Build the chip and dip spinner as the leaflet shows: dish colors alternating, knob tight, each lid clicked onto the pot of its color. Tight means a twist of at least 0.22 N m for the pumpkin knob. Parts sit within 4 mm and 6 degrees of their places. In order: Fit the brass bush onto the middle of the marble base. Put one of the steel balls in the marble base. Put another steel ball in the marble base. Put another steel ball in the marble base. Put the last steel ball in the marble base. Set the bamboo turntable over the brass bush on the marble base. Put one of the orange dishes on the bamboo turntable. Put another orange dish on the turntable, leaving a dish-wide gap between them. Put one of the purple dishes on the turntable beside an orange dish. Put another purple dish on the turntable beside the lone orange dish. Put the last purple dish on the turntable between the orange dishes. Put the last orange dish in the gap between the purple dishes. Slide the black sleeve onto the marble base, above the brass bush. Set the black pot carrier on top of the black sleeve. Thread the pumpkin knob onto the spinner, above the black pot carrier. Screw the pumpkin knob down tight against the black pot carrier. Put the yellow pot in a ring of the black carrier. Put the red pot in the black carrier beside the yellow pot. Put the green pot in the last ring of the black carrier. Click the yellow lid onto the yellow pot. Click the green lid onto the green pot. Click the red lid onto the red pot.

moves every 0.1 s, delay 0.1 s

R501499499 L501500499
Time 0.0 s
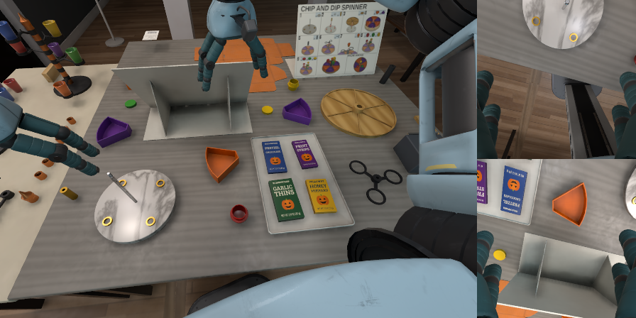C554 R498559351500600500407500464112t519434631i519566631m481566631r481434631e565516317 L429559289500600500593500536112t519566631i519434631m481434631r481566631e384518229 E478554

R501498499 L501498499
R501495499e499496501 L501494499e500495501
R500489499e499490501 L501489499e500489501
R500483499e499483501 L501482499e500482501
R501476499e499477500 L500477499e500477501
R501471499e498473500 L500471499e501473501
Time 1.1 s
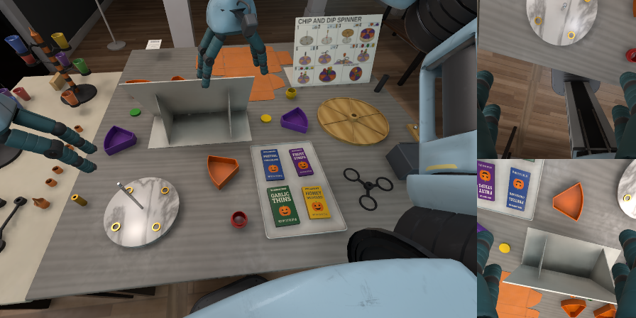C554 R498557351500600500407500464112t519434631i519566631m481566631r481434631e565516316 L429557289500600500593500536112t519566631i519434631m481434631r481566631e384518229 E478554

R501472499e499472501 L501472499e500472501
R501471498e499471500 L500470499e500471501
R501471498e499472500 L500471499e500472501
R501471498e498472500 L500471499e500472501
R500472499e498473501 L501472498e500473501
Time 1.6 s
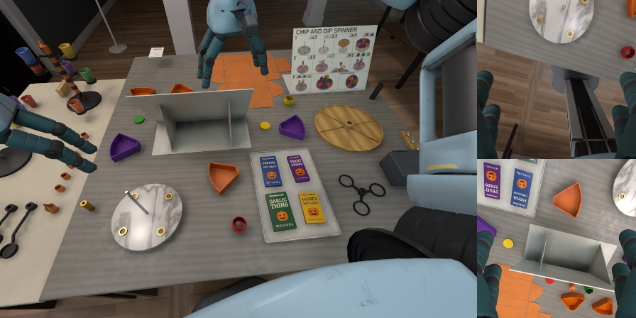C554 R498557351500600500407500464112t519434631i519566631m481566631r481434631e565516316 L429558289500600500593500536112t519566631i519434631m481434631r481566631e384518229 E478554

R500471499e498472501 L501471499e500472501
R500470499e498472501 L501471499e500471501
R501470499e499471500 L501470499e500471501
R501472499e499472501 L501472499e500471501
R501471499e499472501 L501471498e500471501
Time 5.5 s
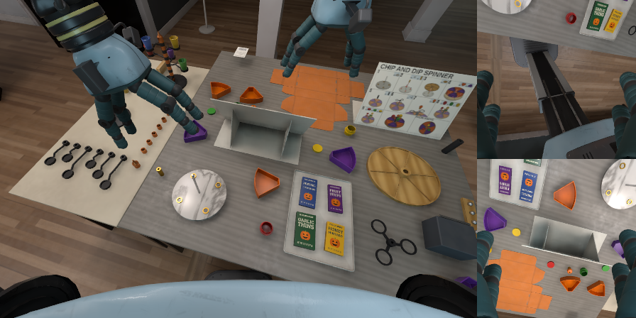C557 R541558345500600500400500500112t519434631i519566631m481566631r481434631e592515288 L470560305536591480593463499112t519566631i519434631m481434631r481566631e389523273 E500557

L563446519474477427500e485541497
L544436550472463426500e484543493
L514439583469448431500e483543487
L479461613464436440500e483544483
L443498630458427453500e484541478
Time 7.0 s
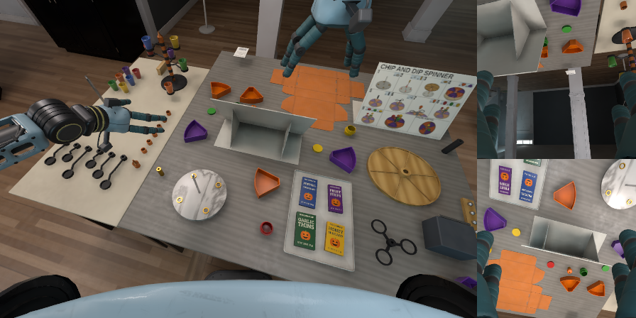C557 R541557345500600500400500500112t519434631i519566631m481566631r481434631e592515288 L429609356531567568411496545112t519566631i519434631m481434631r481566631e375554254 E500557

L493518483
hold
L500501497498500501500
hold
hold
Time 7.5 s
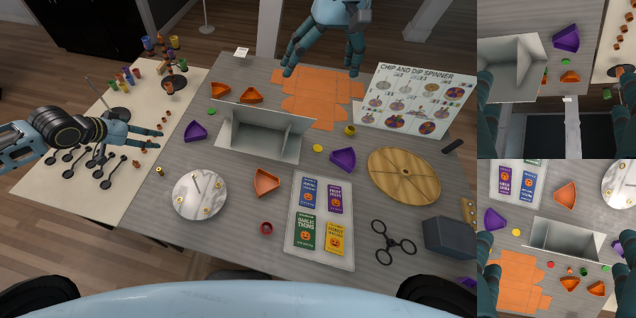C557 R541558345500600500400500500112t519434631i519566631m481566631r481434631e592515288 L426616351528576558409500542112t519566631i519434631m481434631r481566631e375555253 E500557

hold
R500500498500499501500
R497503497499496504500
R490507495498491509500
R482511493497485515500e506510502
R473513491497478523500e508513502
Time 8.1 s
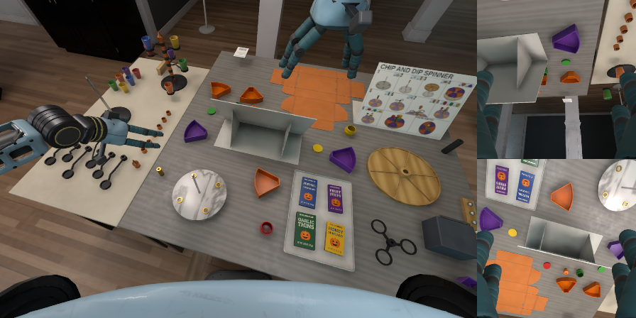C557 R540558344497600499400497497112t519434631i519566631m481566631r481434631e593516288 L426616351527577558410500543112t519566631i519434631m481434631r481566631e375555253 E500557

R465513488497473531500e512518502
R458510486499469539500e515523502
R453504486503468547500e518527501
R451495488509469553500e521531498
R454484493515474559500e523533495
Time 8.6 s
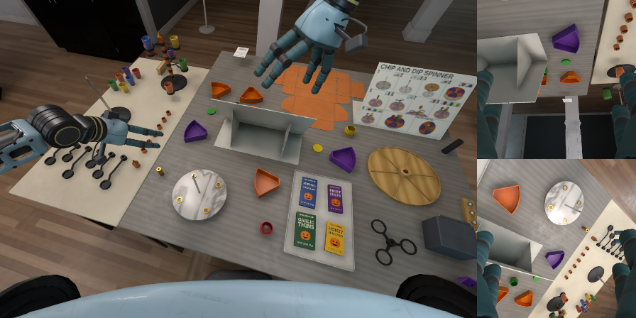C557 R525563340459590488417458463112t519434631i519566631m481566631r481434631e597523288 L426616351527577558410500543112t519566631i519434631m481434631r481566631e375555253 E500557

R462474501522482562500e525536492
R474466513528493562500e526539489
R490463526532506559500e527540485
R509466540534520553500e527538481
R528475552534532543500e526537478
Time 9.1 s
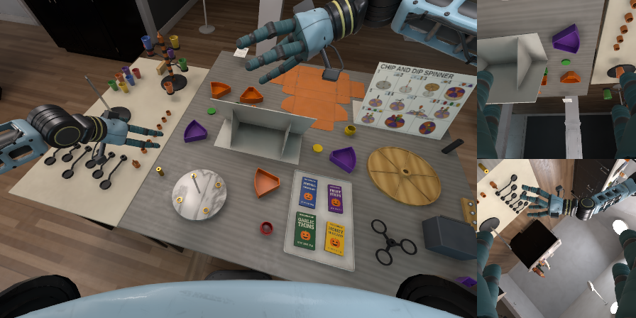C557 R509552342408538492478432430112t519434631i519566631m481566631r481434631e606536285 L425616351527577558410500543112t519566631i519434631m481434631r481566631e375555253 E500557

R547491560531543530500e525535473
R564512562525550516500e524533471
R575534557518552502500e523528468
R582556547510551488500e520524468
R583573533501546477500e519520466
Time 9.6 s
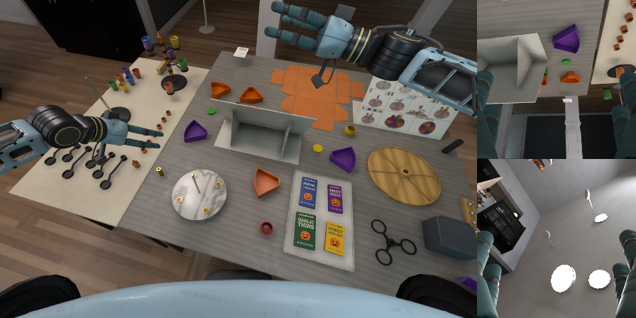C557 R526549365412493547461454420112t519434631i519566631m481566631r481434631e616549275 L425616351527577558410500543112t519566631i519434631m481434631r481566631e375555253 E500557

R580586516493538469500e516515467
R574592498486529465500e514512468
R566594481480520463500e512507470
R557592467475511463500e510504473
R548587456472504465500e508500477
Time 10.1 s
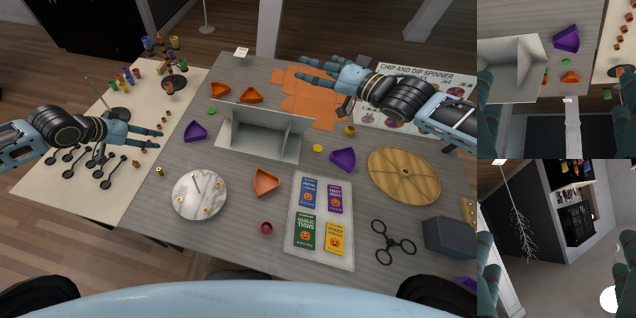C557 R557581373449524583415476454112t519434631i519566631m481566631r481434631e623555262 L425616351527577558410500543112t519566631i519434631m481434631r481566631e375555253 E500557

R539576450471499469500e506499481
R530562451473497474500e504500486
R522546457477496480500
R515531467482496486500
R510519478488497491500
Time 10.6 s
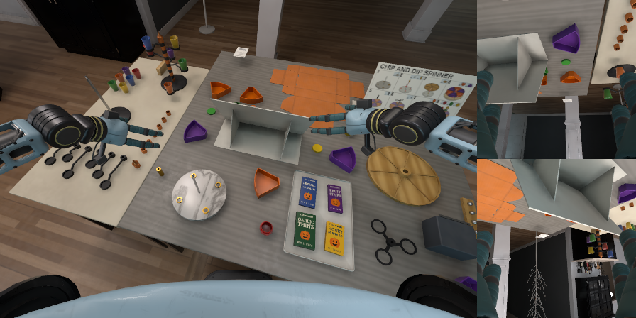C557 R573611356469567567408497460112t519434631i519566631m481566631r481434631e625555254 L425616351527577558410500543112t519566631i519434631m481434631r481566631e375555253 E500557

R505509487
hold
R501501497
hold
hold
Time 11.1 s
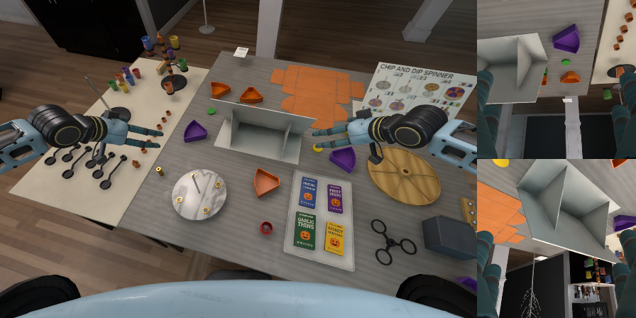C557 R575616350473576559409500458112t519434631i519566631m481566631r481434631e626555253 L425616351527577558410500543112t519566631i519434631m481434631r481566631e375555253 E500557

hold
hold
hold
R500499498
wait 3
L497515500499495500500t500494500i500506500m500506500r500494500
L495533502498489501500t500488500i500512500m500512500r500488500
R500499499 L491554505496482501500t500488500i500512500m500512500r500488500
L489568506496477502500t500489500i500511500m500511500r500489500
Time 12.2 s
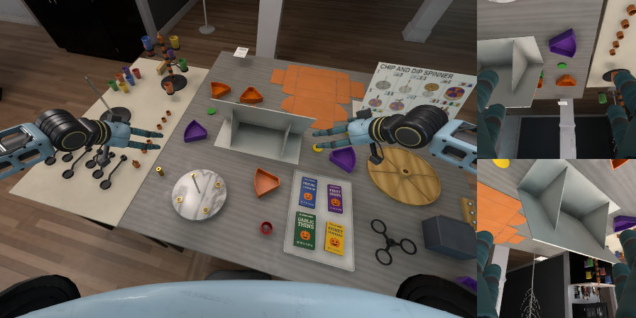C557 R575616350473576559409500458112t519434631i519566631m481566631r481434631e626555253 L424622351523578559407500537101t519558631i519441631m481441631r481559632e375556255 E500557

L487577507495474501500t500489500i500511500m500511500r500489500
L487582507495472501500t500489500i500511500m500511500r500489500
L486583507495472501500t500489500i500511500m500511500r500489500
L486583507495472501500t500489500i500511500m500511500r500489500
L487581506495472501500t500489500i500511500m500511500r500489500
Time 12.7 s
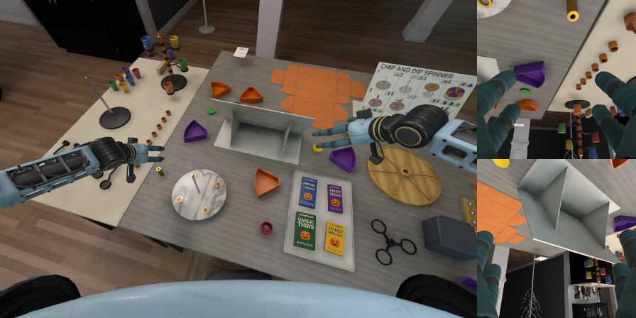C557 R575616350473576559409500458112t519434631i519566631m481566631r481434631e626555252 L419653355502582557400501503069t519542631i519456631m481456631r481544631e382569264 E500557

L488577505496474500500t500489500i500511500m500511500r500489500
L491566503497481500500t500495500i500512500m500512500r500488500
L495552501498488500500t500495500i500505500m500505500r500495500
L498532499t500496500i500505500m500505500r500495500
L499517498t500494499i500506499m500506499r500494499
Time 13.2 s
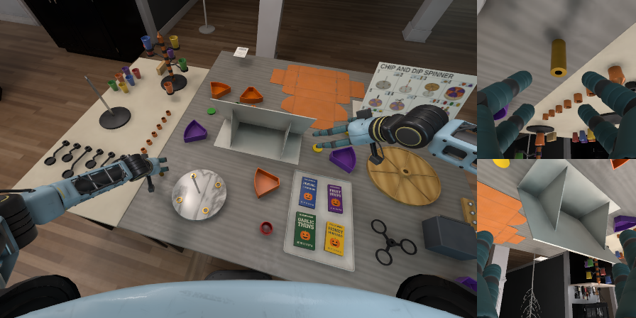C557 R575616350473576559409500458112t519434631i519566631m481566631r481434631e626555252 L414680357488585551403501475044t519530631i519470632m481470632r481530632e396586272 E500557

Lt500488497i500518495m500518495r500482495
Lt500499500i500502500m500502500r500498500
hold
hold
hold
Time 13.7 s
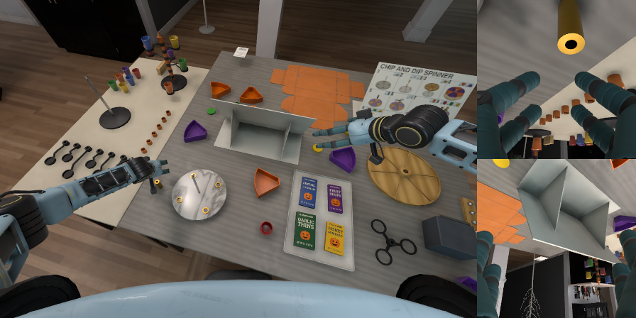C557 R575616350473576559409500458112t519434631i519566631m481566631r481434631e626555252 L414683357487585551403500474033t519525631i519476631m481476631r481524631e399588273 E500557

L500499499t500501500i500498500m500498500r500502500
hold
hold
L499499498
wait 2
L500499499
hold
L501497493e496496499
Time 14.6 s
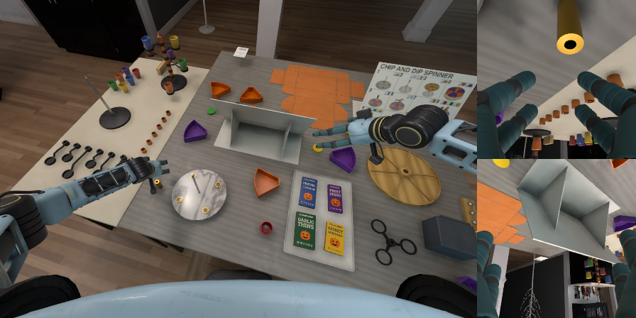C557 R575616350473576559409500458112t519434631i519566631m481566631r481434631e626555252 L414682357487585551403500474037t519527631i519473631m481473631r481527631e398588273 E500557

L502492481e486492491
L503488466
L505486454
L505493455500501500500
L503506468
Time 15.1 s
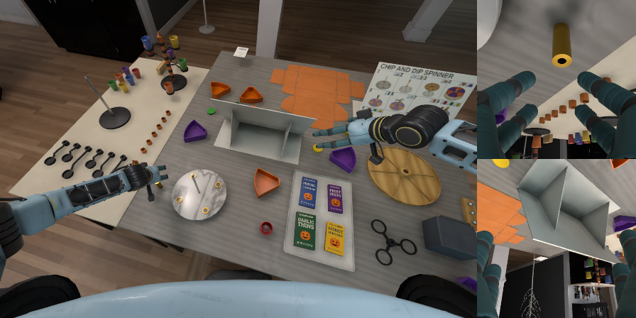C557 R575616350473576559409500458112t519434631i519566631m481566631r481434631e626555252 L415679347486585551403500474037t519527631i519473631m481473631r481527631e393585268 E500557

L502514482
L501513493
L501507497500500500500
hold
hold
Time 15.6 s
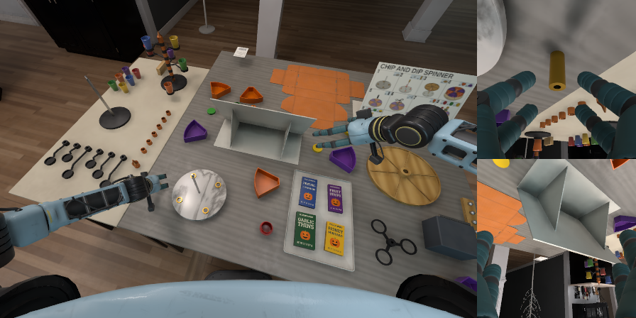C557 R575616350473576558409500458112t519434631i519566631m481566631r481434631e626555252 L416683341487585551403500475037t519527631i519473631m481473631r481527631e391586264 E500557

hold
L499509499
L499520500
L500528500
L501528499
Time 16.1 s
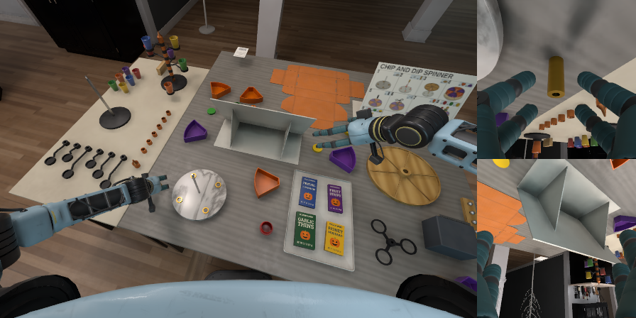C557 R575616350473576559409500458112t519434631i519566631m481566631r481434631e626555253 L416686341487585551403500475037t519527631i519473631m481473631r481527631e392587265 E500557

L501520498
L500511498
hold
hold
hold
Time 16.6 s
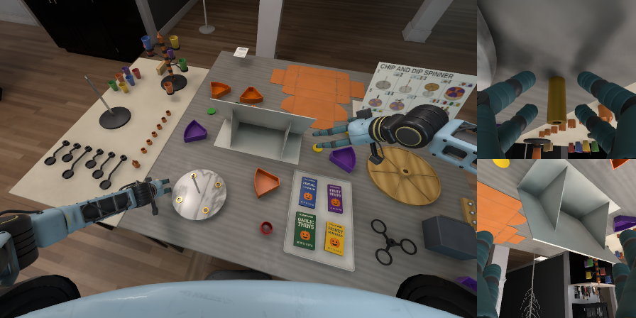C557 R575616350473576559409500458112t519434631i519566631m481566631r481434631e626555253 L416693341487585551403500475037t519527631i519473631m481473631r481527631e396592265 E500557

Lt500503500i500497500m500507500r500493500
Lm500512500r500488500
Lm500512500r500488500
Lm500512499r500488499
Lm500513498r500487498
Lm500513497r500486497
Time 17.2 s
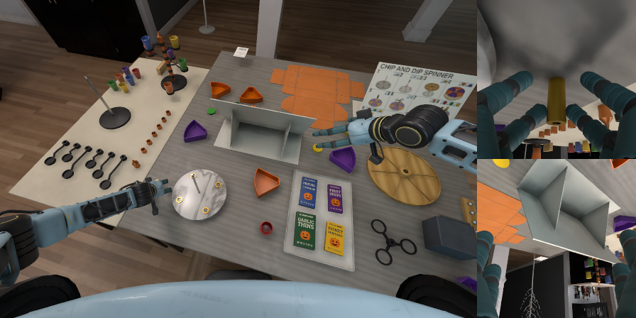C557 R575616350473576559409500458112t519434631i519566631m481566631r481434631e626555253 L416693341487585551403500475043t519529631i519471631m481483631r481517632e396592265 E500557

Lm500514497
hold
hold
L500488499
L500475499500501500500
L503459499500504500500
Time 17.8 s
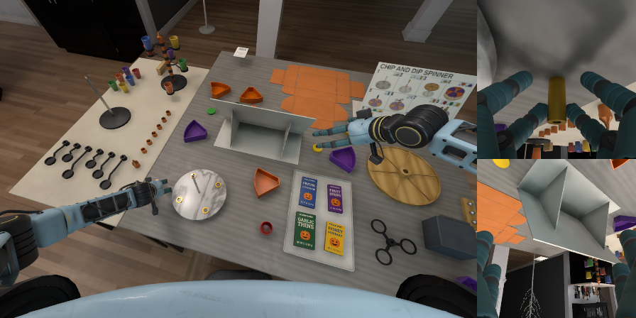C557 R575616350473576559409500458112t519434631i519566631m481566631r481434631e626555253 L416692341487585551403500475043t519530631i519470631m481485633r481516633e396592265 E500557

L508449498500510500500
L521446496500521500500
L532447493500532500500
L541450492500540500500e480464499
L544451492501544500500
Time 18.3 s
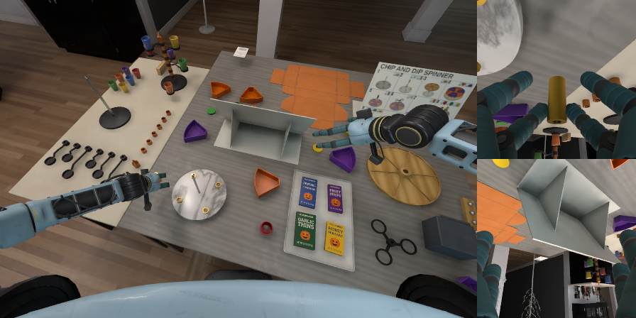C557 R575616350473576559409500458112t519434631i519566631m481566631r481434631e626555253 L421674340496585553400500492043t519530631i519470631m481485633r481516633e387581263 E500557

L545452492501546499500
L545452492500546499500
L546451492500546499500
L546451492500546499500
L545453492500544499500
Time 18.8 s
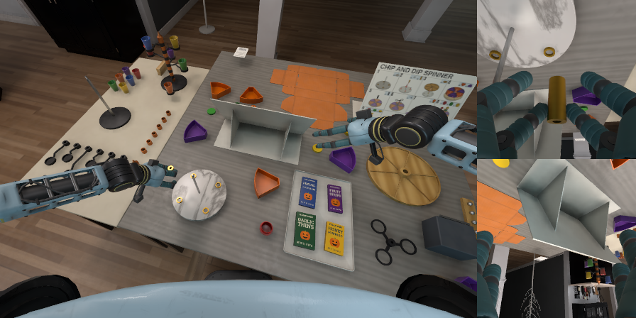C557 R575616350473576559409500458112t519434631i519566631m481566631r481434631e626555253 L440656337526585546414500550043t519530631i519470631m481485633r481516633e381568264 E500557

L541459493500541499500
L531479495500531499500
L520500496500520499500
L510509497
L503508498
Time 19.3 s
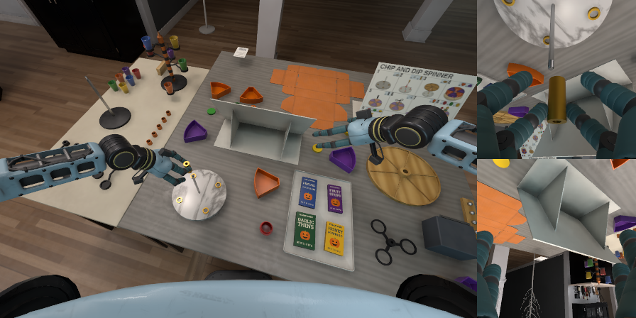C557 R575616350473576559409500458112t519434631i519566631m481566631r481434631e626555253 L454643334545585527448500585043t519530631i519470631m481485633r481516633e382563269 E500557

hold
hold
hold
hold
L500501498
L499503497
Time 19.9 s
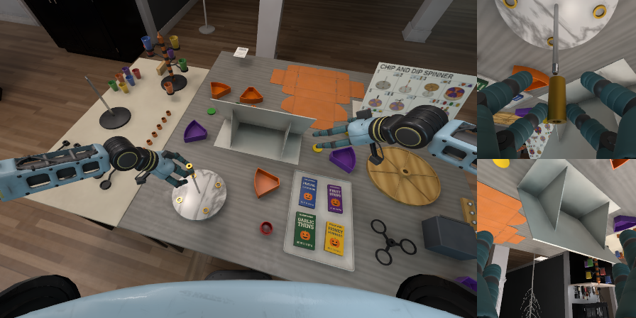C557 R575616350473576559409500458112t519434631i519566631m481566631r481434631e626555252 L455646334546585526451500587043t519530631i519470631m481485633r481516633e383564270 E500557

hold
hold
hold
hold
L500500499
L500502498
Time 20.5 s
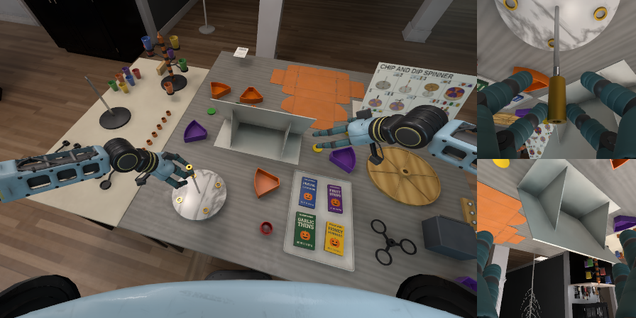C557 R575616350473576559409500458112t519434631i519566631m481566631r481434631e626555252 L455647333546585526450500587043t519530631i519470631m481485633r481516633e383565269 E500557

L500504498500500499500
L500504497
L500504498
L500503498
L500504499
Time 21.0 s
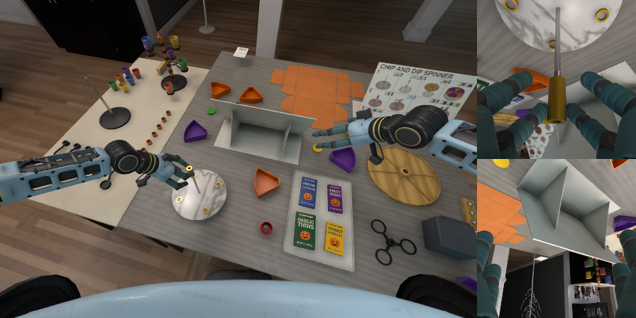C557 R575616350473576559409500458112t519434631i519566631m481566631r481434631e626555252 L455648333547585526450501587043t519530631i519470631m481485633r481516633e383565270 E500557

L500505499
L500506499
L500506499
L500506499
hold
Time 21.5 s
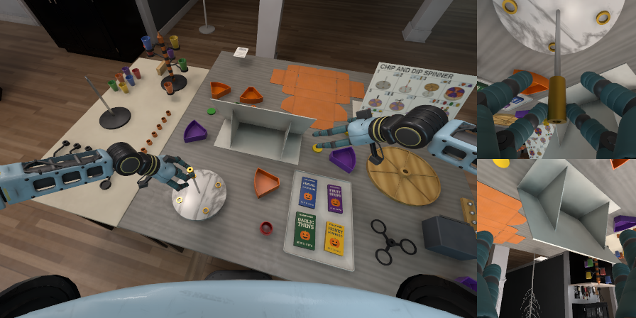C557 R575616350473576559409500458112t519434631i519566631m481566631r481434631e626555252 L455651333547585526450501587043t519530631i519470631m481485633r481516633e384566270 E500557

hold
hold
hold
L499512498
L499524498
L500536498
